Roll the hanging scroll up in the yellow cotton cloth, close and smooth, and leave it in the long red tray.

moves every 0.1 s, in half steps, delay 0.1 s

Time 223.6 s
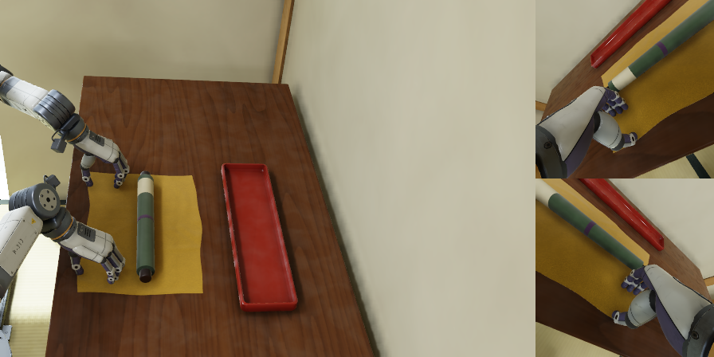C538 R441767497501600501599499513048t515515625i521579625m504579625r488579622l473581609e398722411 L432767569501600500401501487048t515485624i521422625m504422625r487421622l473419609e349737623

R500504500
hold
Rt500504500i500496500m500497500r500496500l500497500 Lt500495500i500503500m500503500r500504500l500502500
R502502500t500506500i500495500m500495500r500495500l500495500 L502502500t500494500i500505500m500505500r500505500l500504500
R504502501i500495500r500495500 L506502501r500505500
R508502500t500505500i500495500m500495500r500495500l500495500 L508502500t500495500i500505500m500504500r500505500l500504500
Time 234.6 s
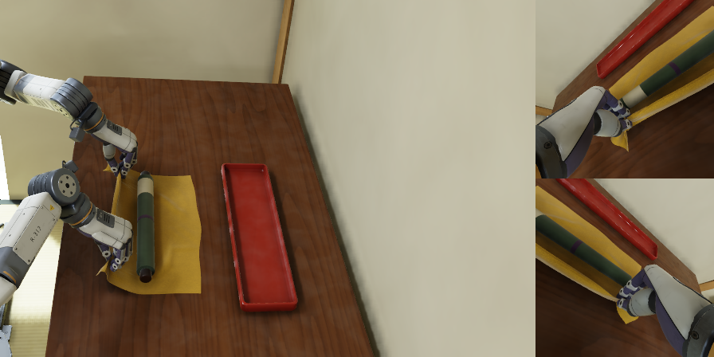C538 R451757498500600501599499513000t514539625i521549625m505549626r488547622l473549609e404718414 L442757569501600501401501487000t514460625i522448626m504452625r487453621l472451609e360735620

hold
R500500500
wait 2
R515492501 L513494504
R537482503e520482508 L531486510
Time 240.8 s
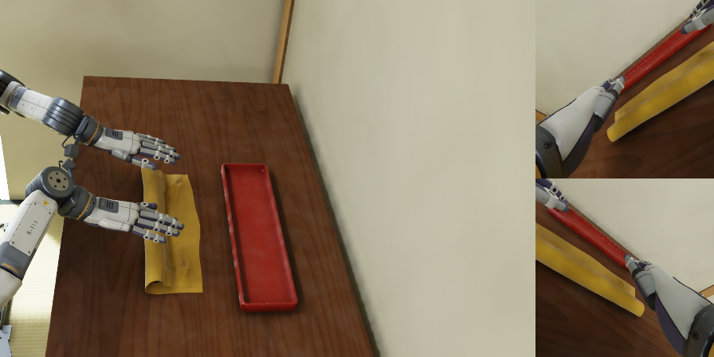C538 R461758508536593505592464512027t556604574i526639602m504653602r482645598l460621588e403724421 L454758563536593505408537488030t555396575i527357597m504347602r482355598l460377585e357740616

R523582504504500479500e475532507 L521582504502500479500
R516576501503498485500e481524508 L516574501501502485500
R508558500 L510558500
R500544500500500498500 L500544500
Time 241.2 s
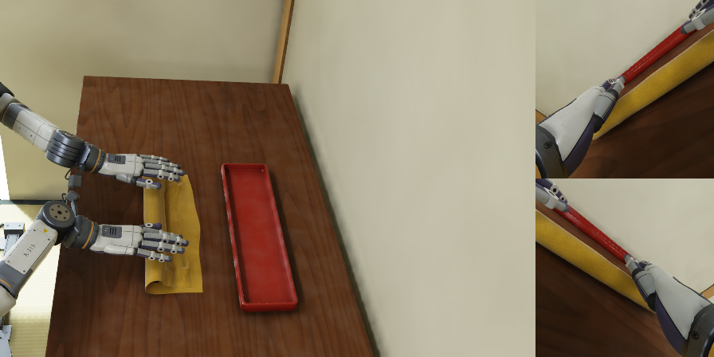C538 R465772509546588506588453512028t556604574i526640601m504653602r482645598l460621588e400729422 L458771563546588506412547489030t555396575i527357597m504347602r482355598l460377585e352743613

R487524498 L487524498
R475510497 L473510497
R456506494 L456506496
R443508491 L444506495
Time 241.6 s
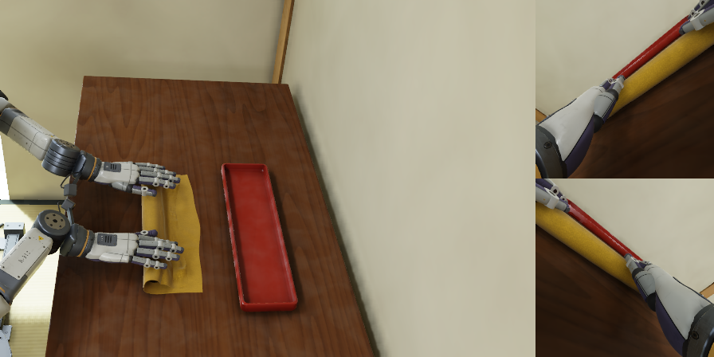C538 R460776508547588507587453512027t556604574i526641601m504653602r482645598l460621588e396732422 L453776562547588506413547489029t555396573i527357597m504347602r482355598l460377585e346745613

R439508491i500499500l500503496e478506482 L440506493e458500512
R437506492i500499501e480506483 L438506494e460498512
R437508492i501502498l500503495e479508484 L440504493e459498510
R437508490l499502497e475508487 L439502491r500501500e459500508
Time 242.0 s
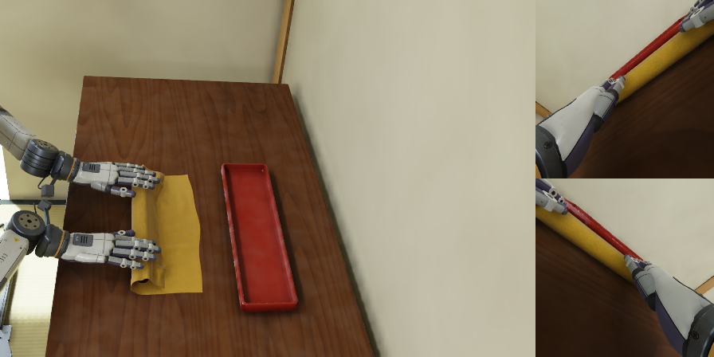C538 R449775507548588507587452511029t555604574i525643598m504653602r482645598l461622587e393733419 L442776561547588506413547489030t555396574i527357597m504347602r483354596l460377585e339745614

R447508492i502501498e480508490 L448502494e465498507
R460506493i502501497r500499501e484506493 L458504496r500502501e473498505
R473506497i502500499r500498502l500502498e489502494 L473506497r500501500e482498501
R483506497i502499500 L484506499i500501502r499501500e490498500
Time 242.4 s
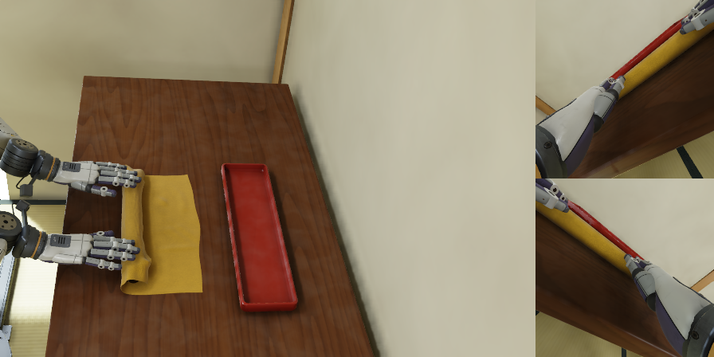C538 R439776505548588507587452511031t555604574i527645595m504654600r482646596l460621587e388735416 L432776560548588506413548489030t555396575i527356595m504347602r483355597l460377585e332745616

R496504499i501501497m500499502r500497502 L496506501r499501499
R506504501i501500498l500502498 L507506503r499500498
R519504502i501502495m500498503r500498502 L519506504i500502502r499499496
R529504503i501503493 L529506504r499497495
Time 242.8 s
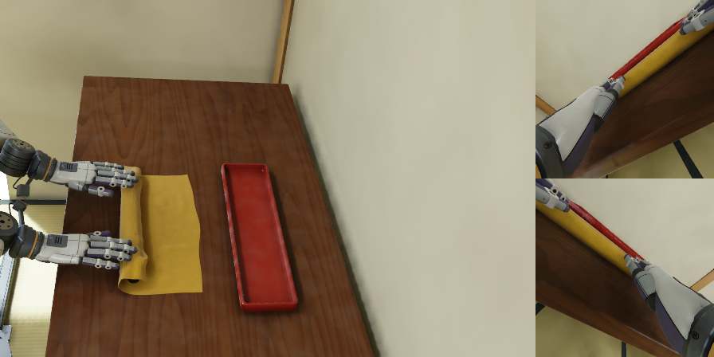C538 R439776505548588506587452512031t556604574i527644596m504655600r483645597l460624585e387735416 L432776560548588506413548489030t555396575i527355596m504346602r482354597l460377585e330745616

R540504505i501503494m500497503r500498503 L540504507i500503503
R548504505i500501497m500497504 L550502507r500501501
R558502507i499498503m500497503e527488513 L558502507i500503503r501503504e546500493
R565502508i499496507r499496505e531486514 L565500508i500502503e551500492
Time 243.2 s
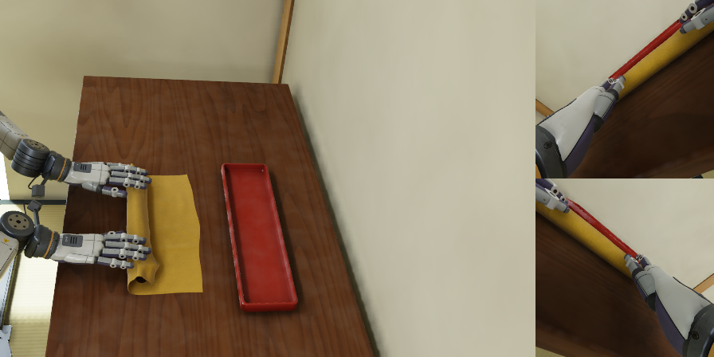C538 R449776507547588506587452512031t556604574i528647591m504654602r483646596l460624585e392734419 L442777561547588506412547489029t555396575i527357597m504346602r482354595l460377585e338746614

R569500507i499498504e530488517 L567498509e551498490
R569496507i499498503m500500499e528488517 L567496509i500499499r500500501e551498488
R567496509m500502498r501500500e526488519 L567496509t500500501e550496486
R567498509i500499501r500502498e527490521 L567500509e550496486
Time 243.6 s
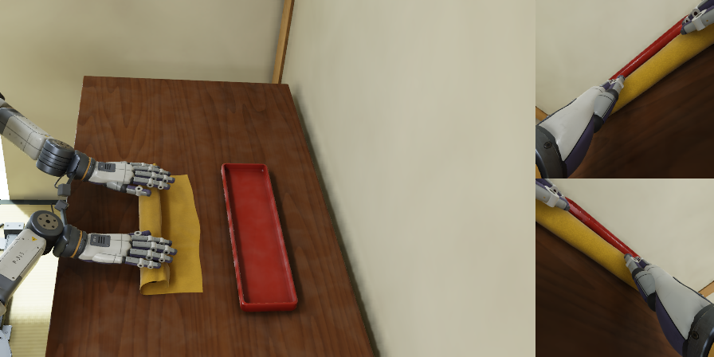C538 R461776508547588506587453512028t556604574i527644596m504652604r482643600l460624585e396732421 L454776563547588506413547489028t555395573i527358598m504346602r482355597l460377585e346745613

R569500509e527490523 L567500507i500499499e550494486
R567500507e525490524 L567500507e550492484
R567500507e525490526 L567502509t501501502e550492482
R569502507t499499502e526490528 L567500509t501501501e550490482
